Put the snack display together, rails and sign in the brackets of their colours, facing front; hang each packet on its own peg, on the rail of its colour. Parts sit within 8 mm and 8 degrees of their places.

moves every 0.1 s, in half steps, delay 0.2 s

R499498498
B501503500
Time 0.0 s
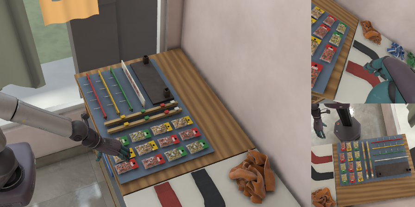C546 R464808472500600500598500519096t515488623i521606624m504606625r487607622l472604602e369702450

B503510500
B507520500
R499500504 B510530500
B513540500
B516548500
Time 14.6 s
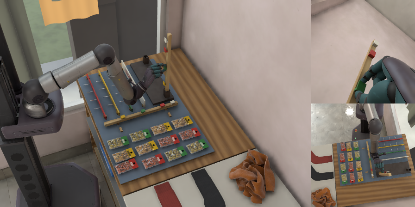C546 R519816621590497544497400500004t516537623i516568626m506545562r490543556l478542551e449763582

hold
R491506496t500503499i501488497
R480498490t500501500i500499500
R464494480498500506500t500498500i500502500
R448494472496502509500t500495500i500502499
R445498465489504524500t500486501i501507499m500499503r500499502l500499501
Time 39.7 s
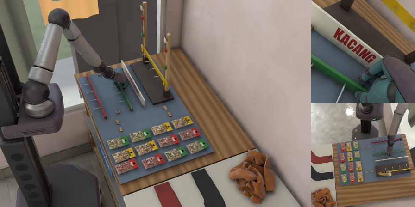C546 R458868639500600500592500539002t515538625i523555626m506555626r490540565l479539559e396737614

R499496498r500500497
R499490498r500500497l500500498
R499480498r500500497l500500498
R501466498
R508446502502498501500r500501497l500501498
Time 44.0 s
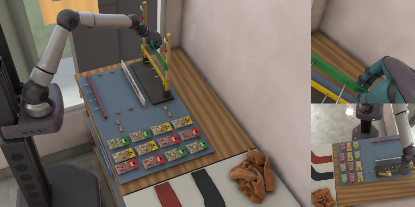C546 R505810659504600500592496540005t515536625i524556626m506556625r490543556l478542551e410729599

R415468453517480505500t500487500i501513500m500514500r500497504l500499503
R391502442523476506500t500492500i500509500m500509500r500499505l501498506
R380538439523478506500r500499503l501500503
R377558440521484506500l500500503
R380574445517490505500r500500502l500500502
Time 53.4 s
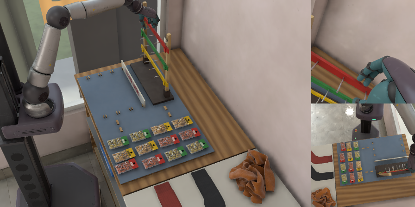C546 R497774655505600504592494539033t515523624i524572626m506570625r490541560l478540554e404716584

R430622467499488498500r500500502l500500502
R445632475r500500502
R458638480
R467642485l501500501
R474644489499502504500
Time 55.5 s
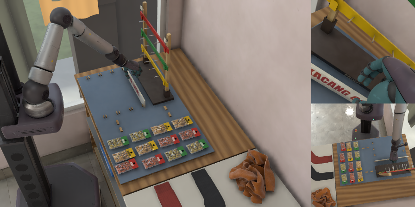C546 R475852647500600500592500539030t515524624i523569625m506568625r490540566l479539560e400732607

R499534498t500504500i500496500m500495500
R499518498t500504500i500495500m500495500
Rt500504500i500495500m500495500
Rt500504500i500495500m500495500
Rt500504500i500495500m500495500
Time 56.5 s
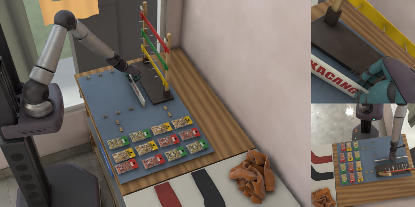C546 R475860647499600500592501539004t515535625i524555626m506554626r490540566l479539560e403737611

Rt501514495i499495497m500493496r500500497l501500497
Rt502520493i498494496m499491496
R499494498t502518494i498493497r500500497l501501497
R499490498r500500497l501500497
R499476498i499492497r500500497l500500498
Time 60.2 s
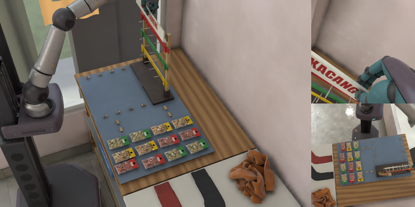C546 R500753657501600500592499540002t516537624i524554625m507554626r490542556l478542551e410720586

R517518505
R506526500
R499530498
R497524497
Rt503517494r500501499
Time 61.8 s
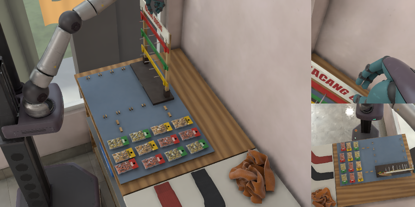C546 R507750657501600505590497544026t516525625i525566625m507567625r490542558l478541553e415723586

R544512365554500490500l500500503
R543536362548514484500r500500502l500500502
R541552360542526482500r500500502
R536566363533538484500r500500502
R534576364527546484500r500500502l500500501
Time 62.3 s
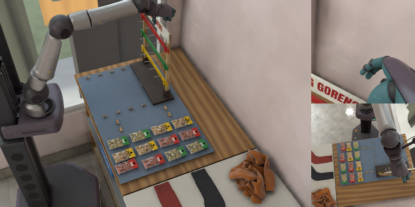C546 R516750633505591541588476541068t515505625i524588625m506588625r490540563l478540558e412712561

R530584371520554487500r500500502
R527590377515560490500
R523594384514564493500l501499501
R523598390514568495500
R521602396513570497500
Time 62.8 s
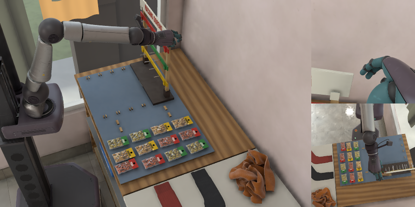C546 R525766607530581550593463504069t515505625i524588625m506588625r490540566l478540559e406708549

R522604400512572501500
R521604404511572505500
R523606407511572507500
R524608411510570511500
R526608416509568515500
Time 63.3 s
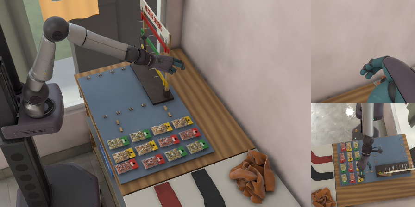C546 R530787586552577537583465456069t515505625i524588625m506588625r490540566l479539560e408709554

R529608421507564520500e579554531
R530610425505562526500
R534614428503558534500
R535616431501552542500
R537618437499544549500
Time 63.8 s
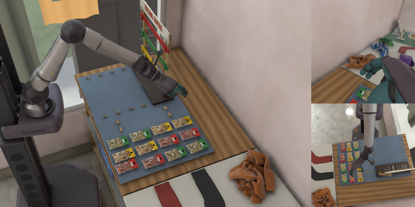C546 R537810568554583515557477421069t515505625i524588625m506588625r490540566l479539560e422719563

R538620444498536555500
R538624452497526559500
R536628460497518559500
R529628468497510551500
R521622477498504539500
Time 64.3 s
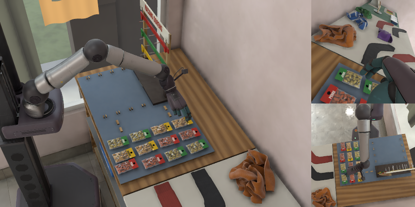C546 R544835556523597502537493408069t515505625i524588625m506588625r490540566l479539560e444739558

R512598487500500525500
R504572493
R501540496
R499518498500500500500
hold
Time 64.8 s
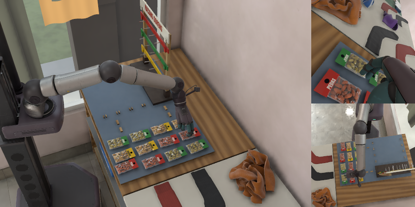C546 R547857553500600500536500407069t515505625i524588625m506588625r490540566l479539560e457766556

hold
hold
R500516500t500504500i500495500m500495500
R502534501
R499550502t500504500i500495500m500495500
R500548500t500504500i500495500m500495500
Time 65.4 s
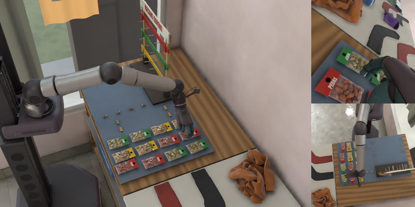C546 R547860552500600500535500406064t515507625i524585625m506586625r490540566l479539560e457768556

R498534499i500495500m500495500
Rt500504500i500495500m500495500
Rt500504500i500495500m500495500
Rt500504500i500495500m500495500
Rt500504500i500495500m500495500
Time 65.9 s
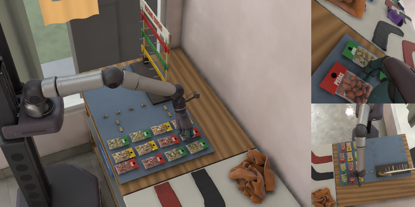C546 R547867553500600500535500406051t515512625i524578625m506578626r490540566l479539560e458774557

Rt500501500i500499500m500499500
Rt501506499i500498500m500498499r500500498l500500498
Rt501508499m500497499r500500497
Rt500509499i499496499m500496499l501500497
Ri499495499m500495499r500500497
R498496499r500500497l501500497
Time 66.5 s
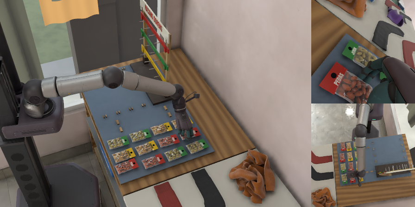C546 R547867553500600500535500407046t515515624i524575626m506575625r490540564l479539558e458775557

R498490499r500500497
R498478501r500500497l500500498e494486507
R493464504501500498500
R477448525504504493500r499501498l500501499
R458438551507508487500
R436432576511514480500
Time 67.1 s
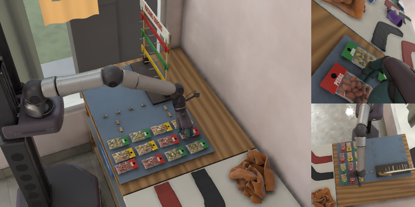C546 R547865553500600500535500407044t515515624i523574625m506574625r491540559l479539554e458772557

R422428591514516477500r500501499l500501499
R415428595515516473500
R410428598516516471500e432390546
R408432598516516469500
R406432597517516467500
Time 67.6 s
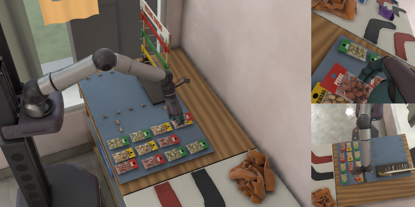C546 R536852568514599507528503404043t515515624i523573625m506573625r490541558l478541553e450751562

R406434595516514465500
R408434598516512465500
R408434598516510463500
R410434598516510463500
R410434598517508461500
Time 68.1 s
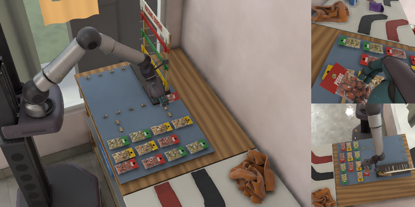C546 R518838589538591515519508402043t515515624i523573625m506573625r490541558l478541553e434731572

R411436601515506460500
R415436602515502459500e421470549
R418438606513500458500e426480551
R422440608513498458500e432488552
R425442610511496459500
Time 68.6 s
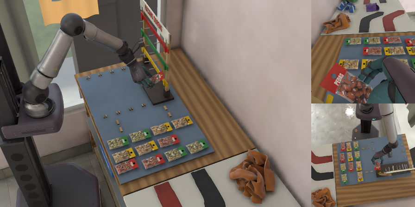C546 R501824610562575522518514403043t515515624i523573625m506573625r490541558l478541553e417721581

R430444614509494459500
R435444619507492458500
R440446623505490458500
R446448626503490459500
R453452628500490461500
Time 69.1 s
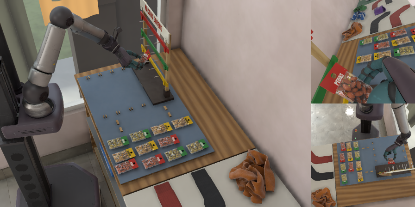C546 R486811634580552529525515404043t515515624i523573625m506573625r490541558l478541553e405721592

R459454630498490462500
R469458626497490466500
R477462618496490470500
R489470594496492476500
R497480567496494482500e485544541
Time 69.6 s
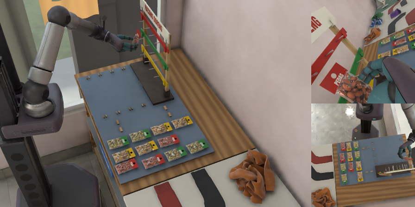C546 R477800661589529535535507406043t515515624i523573625m506573625r490541558l478541553e398729606

R501488535
hold
R499496502
hold
hold
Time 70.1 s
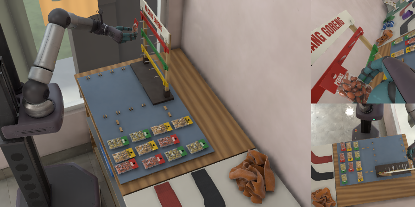C546 R476796675591519538538500408043t515515624i523573625m506573625r490541558l478541553e396737614

R508500502
R519502505501500498500
R527502507
R529502508
R528504510
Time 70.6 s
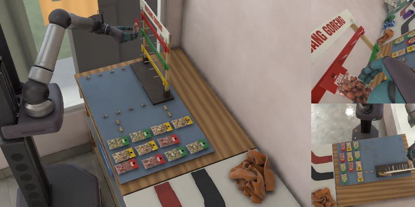C546 R478796676591519538539500408043t515515624i523573625m506573625r490541558l478541553e396738614

R528504510
R528506510
R527506509
R519504505
hold
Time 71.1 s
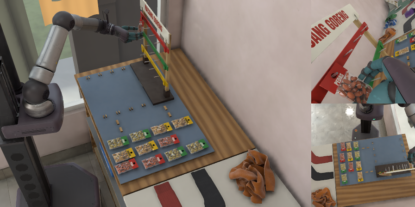C546 R485798678591518538539500408043t515515624i523573625m506573625r490541558l478541553e399742616

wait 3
Rt501504500i500498500m500498500
R495498497t499500500i500499500m500499500
R480498490t500498500i500502500m500502500
R466498479499500502500t500496500i500505500m500505500
R467506452497500510500t500490500i500512500m500513500r500500502l500500502
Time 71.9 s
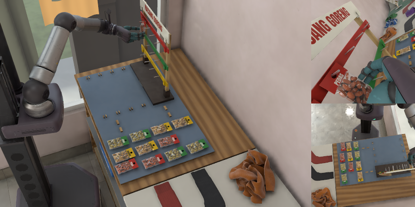C546 R487798679591518538539500408044t515515624i524574625m506574626r490541558l478541553e401744617

R483516423493500517500i500512500m500513500r500500503l500499504
R507528394490498528500t500495500r500500504
R524536380487498534500t501499500i500504500r500500504l500500503
R532540370487498540500l500500502e524436426
R533544368487498540500r500500502
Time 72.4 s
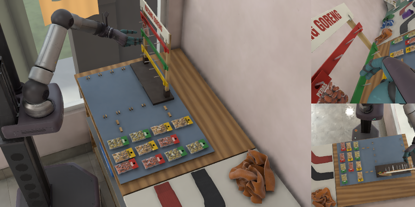C546 R483801669589526538539500408068t514505624i524587625m506588626r490541561l478540556e400736611

R535546369487498542500r500500502l501500501
R535548369487498542500l501500501
R537548369487498542500r500499501
R537550369487498542500r500499501l500499501
R536550371487500542500
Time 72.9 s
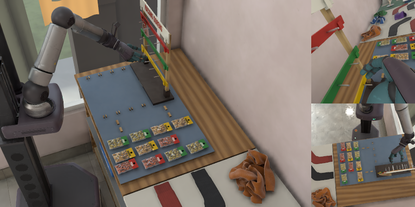C546 R490812643577554535540503409069t515505624i524588625m506589626r490541565l479540558e406724596

R538550373487500542500
R538552373485502540500
R538552372486502538500
R538554372486502538500
R538552372486504538500e549514455
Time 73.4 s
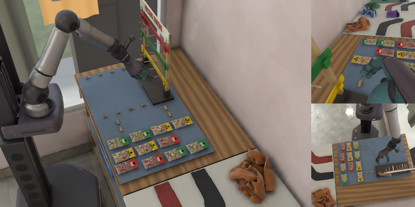C546 R497823616557577529540506408069t515505624i524588625m506589626r490540566l478539559e413720582

R538552373484504535500
R538554373485504533500
R538554372484502531500
R539554370484502531500
R538552372484502529500
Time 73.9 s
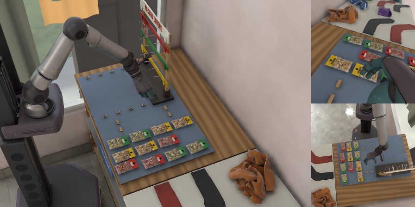C546 R505835590536591519536506407069t515505624i524588625m506589626r490540566l478539559e424723572

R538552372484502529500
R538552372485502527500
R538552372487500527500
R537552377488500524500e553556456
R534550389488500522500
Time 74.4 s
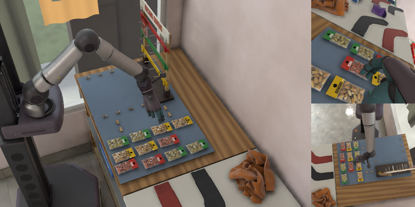C546 R513847564515598508534502406069t515505624i524588625m506589626r490540566l478539559e436731562

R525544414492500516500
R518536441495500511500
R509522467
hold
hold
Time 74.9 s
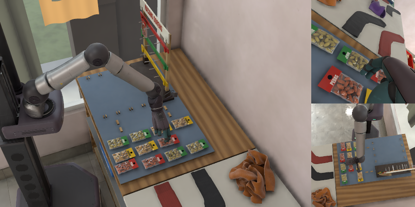C546 R519857542500600501533501406069t515505624i524588625m506589626r490540566l478539559e446742553

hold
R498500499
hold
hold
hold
